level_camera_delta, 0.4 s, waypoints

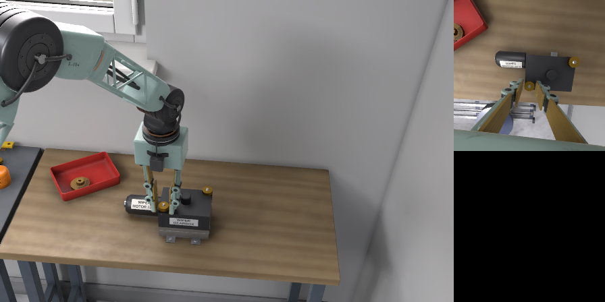R -115 1116 1073, 0 100 0, 99 0 -14, 36. Camera 1237, 3 65 76, 100 -5 0

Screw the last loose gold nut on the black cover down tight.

R500500499500459500464
